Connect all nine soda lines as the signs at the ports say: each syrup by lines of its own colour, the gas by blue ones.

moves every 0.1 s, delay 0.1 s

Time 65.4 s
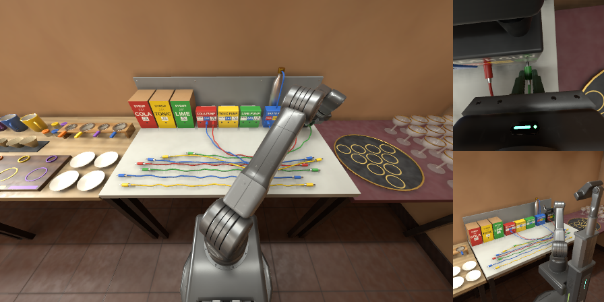C546 R628639439500591542600500500014e560560356 E500546

R499501512503500499500
R499501514503500499500
R499501512503500500500
R500502513
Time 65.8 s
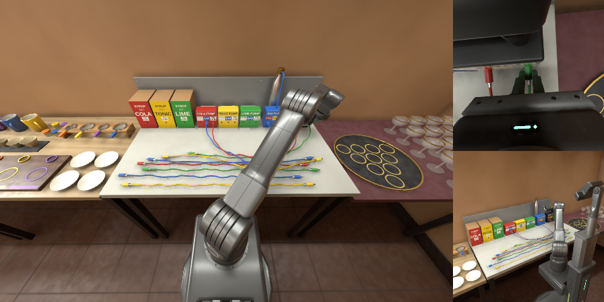C546 R628639442500590543600500501014e560562358 E500546

R500501511
R500499504501501499500
R500498496499501499500
R499497495
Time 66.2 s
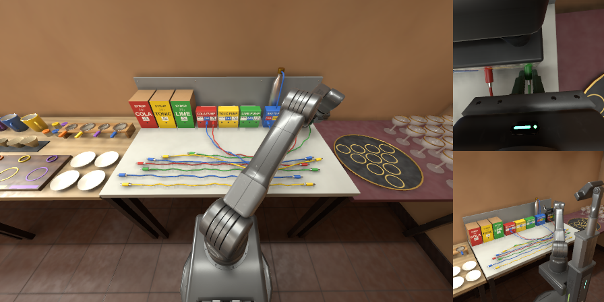C546 R628639442499591542600501500014e560562358 E500546

hold
hold
R498497497500499500513
hold
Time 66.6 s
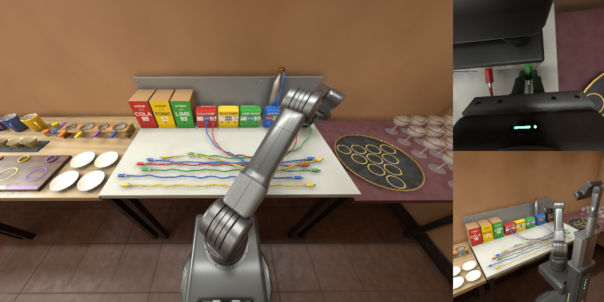C546 R628639440500591542600500500014e560561357 E500546

hold
hold
R499496497
R498484488500498500500
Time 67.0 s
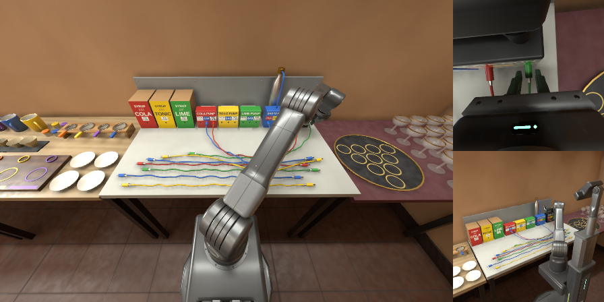C546 R628639440500591542600500500027e560560357 E500546

R494470478500495500500
R478469474500491500500
R461480477500489500500
R451489481500488500500
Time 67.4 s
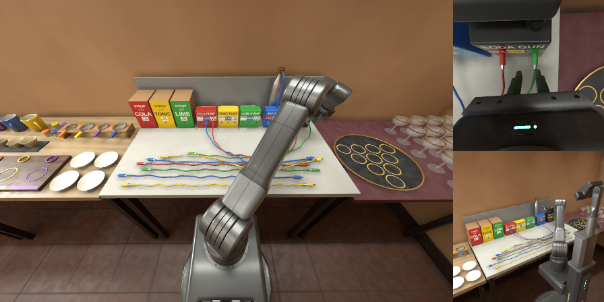C546 R622628432496591542600500510027e557551351 E500546

R448494484499487500500
R447496484499487500500
R447497484500488500500
R448496484500488500500
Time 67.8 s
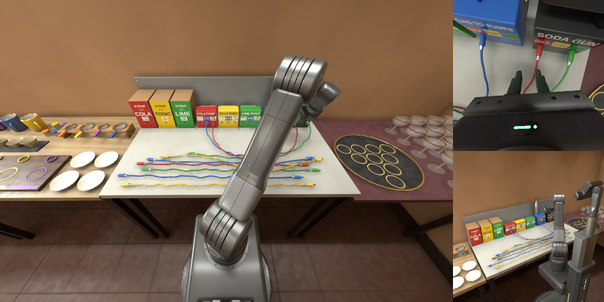C546 R600626425489591540596499528027e545536343 E500546

R447496485500487500500
R448497484500487501500
R447498484499488501500
R447498484499488500500
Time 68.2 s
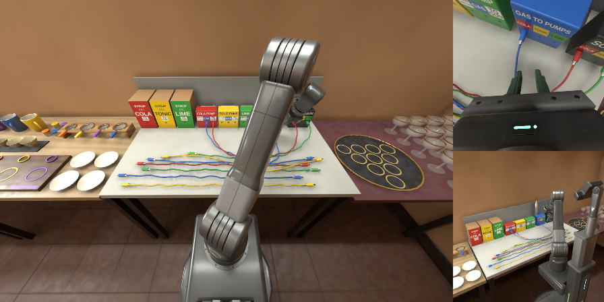C546 R577625418481591538589500545027e534527337 E500546

R447498484500487500500
R448499484500487500500
R448500484500488501500
R448501484500488501500
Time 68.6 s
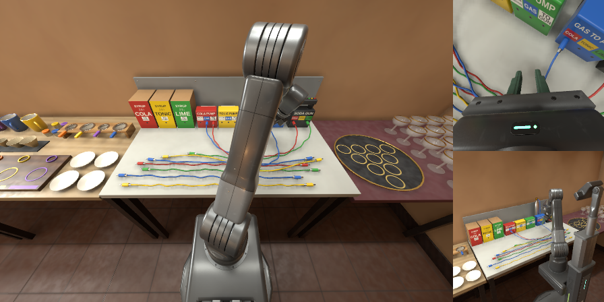C546 R555625412475591533579499561027e524520331 E500546

R448501484500488500500
R448502485500487500500
R448502484500487500500
R448503484500488501500
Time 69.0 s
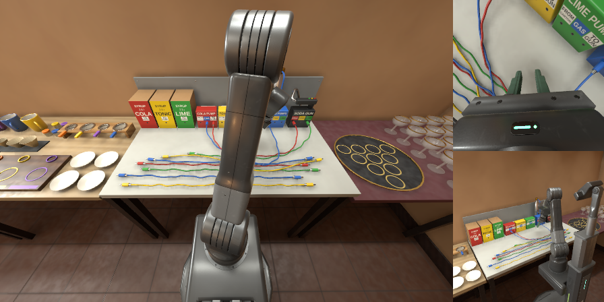C546 R532626406469591528566499575027e515516325 E500546

R448504484500488501500
R449505484499488500500
R449505484500488500500
R449505485500487500500
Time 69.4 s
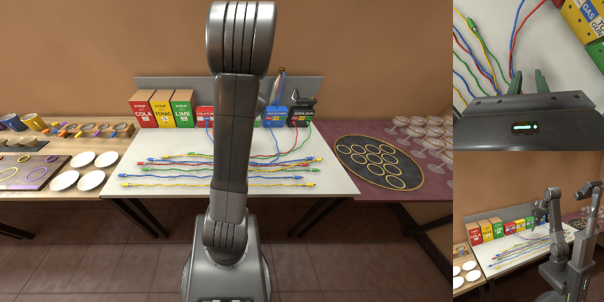C546 R510628399465591521552500586027e507514321 E500546

R449506484500487501500
R449506485500488501500
R449506484500488501500
R449506484500488500500
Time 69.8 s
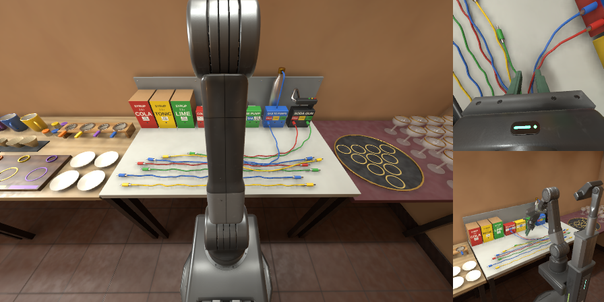C546 R487631393461591515535500594027e500513318 E500546

R450506485500488500500
R454505486500489501500
R462505488500490501500
R478503492
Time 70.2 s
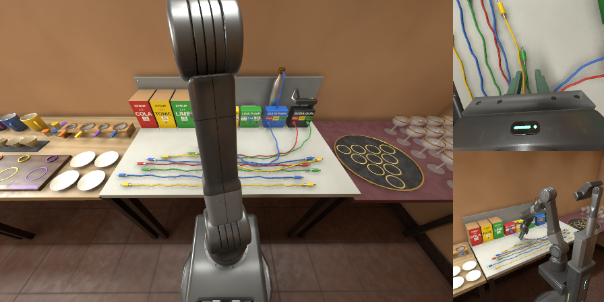C546 R467634387459591508518500598027e494513318 E500546

R493500497
hold
hold
hold
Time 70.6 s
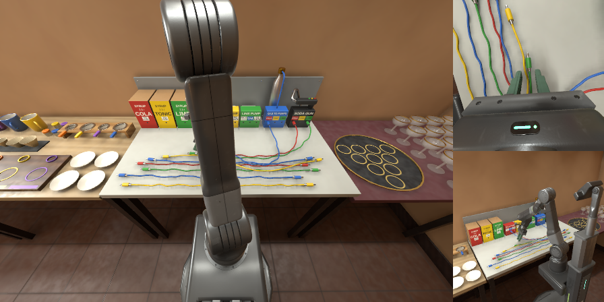C546 R463634386459591506515500599027e492513318 E500546

hold
R501500500
hold
R501500500
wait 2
R490513503500498500500
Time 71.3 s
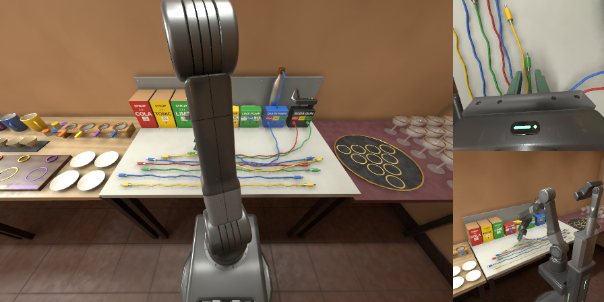C546 R463635386458591506515500599027e492513318 E500546

R481527506500497500500
R481530505
R487523503
R495513505
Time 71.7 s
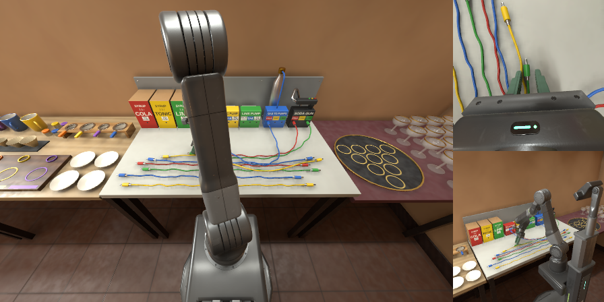C546 R457644388458591505512500599027e487517327 E500546

R500505509
R503503506
R504505501
R504505500
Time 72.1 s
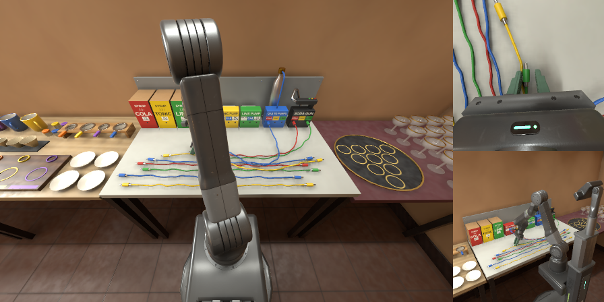C546 R456647390458591505512500599027e486519332 E500546

R504505500
hold
hold
hold
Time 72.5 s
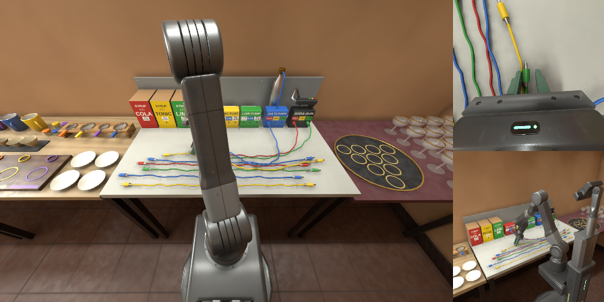C546 R457647391457590505513501599027e486519332 E500546

R504505500501499499473
hold
hold
hold
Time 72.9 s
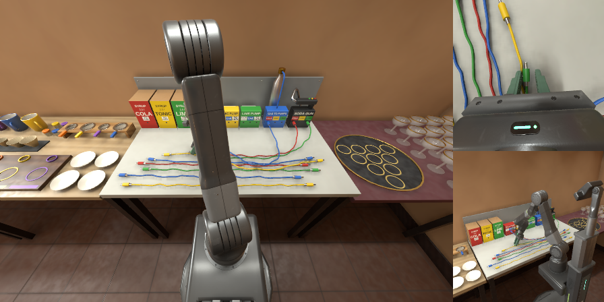C546 R457647391456590505512501599027e486519333 E500546

hold
hold
hold
hold
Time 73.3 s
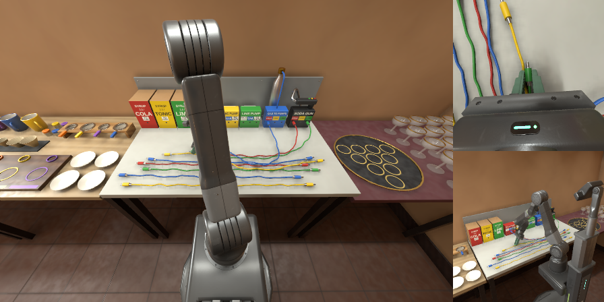C546 R457647390457590504512501599014e486519333 E500546

R505486502501505498500
R510468503501511498500
R520462505501515499500
R532469510501517500500
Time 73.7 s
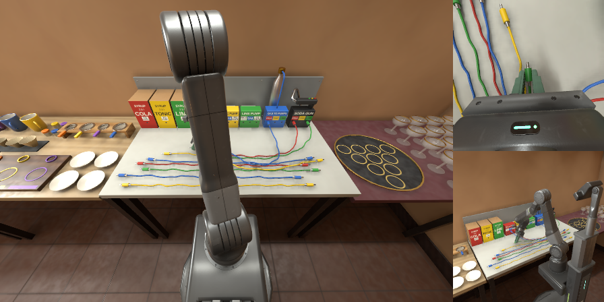C546 R460639391459591510523500597014e488516326 E500546

R540481515500518501500
R545490518500519500500
R547494519500519500500
R547495519501519500500
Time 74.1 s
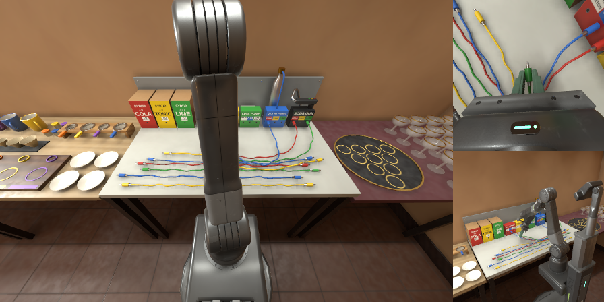C546 R477632398463590521549500587014e495513319 E500546

R547496519501519500500
R546497519500519499500
R546498519500518499500
R547499518500518500500
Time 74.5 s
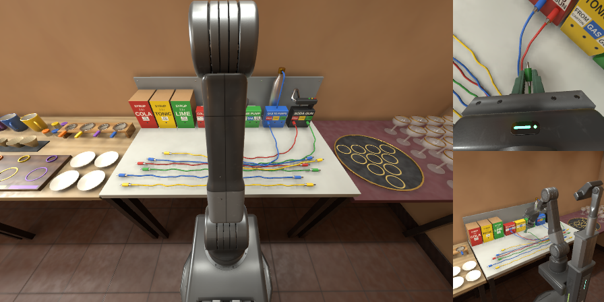C546 R498630407470590531571500570014e500513321 E500546

R547501518500519500500
R547502518501519499500
R546503518501519499500
R546503518500519500500
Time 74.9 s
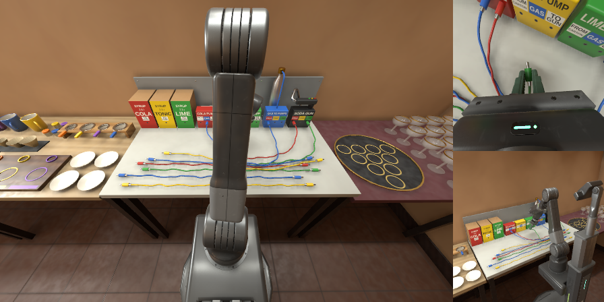C546 R518631415480590538588500548014e506515326 E500546

R546504519500518500500
R546505518501518500500
R543505517501518499500
R539506517500516499500
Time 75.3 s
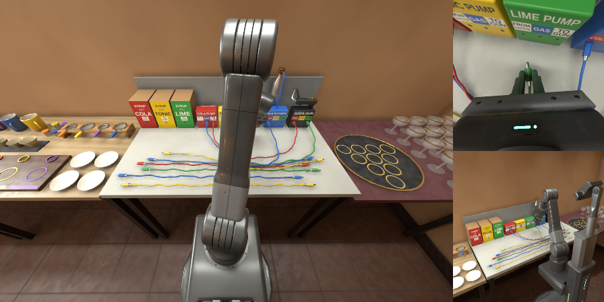C546 R538633423490590542598501522014e512519333 E500546

R528507518500513500500
R516509519501511500500
R506509518501507499500
R501509515500504499500
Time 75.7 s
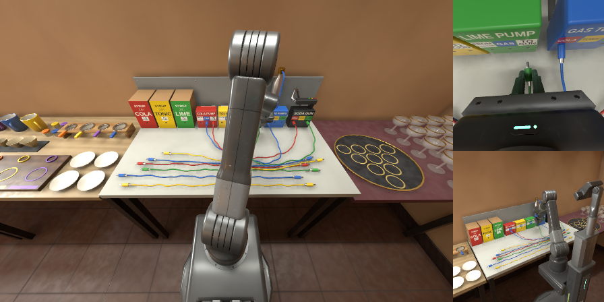C546 R549637431499590544600500503014e516524341 E500546

R500505509
hold
R499499499
hold
